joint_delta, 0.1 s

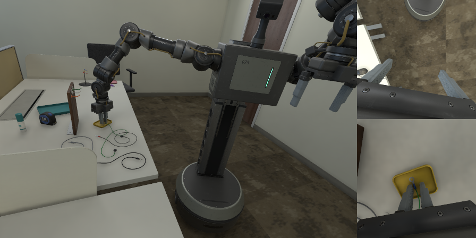R joints 31 105 -95 83 -27 19 18, 116 -772 21, 0 0 -100, -88 48 0, 17. L joints 131 -8 -114 64 -84 49 156, 544 11 413, 0 0 -100, 0 100 0, 110. Torso joints 689. Camera 1007 -397 549, -89 5 -45, -1 99 13

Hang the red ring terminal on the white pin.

R488525572541433466494503 L500500499499500501499500
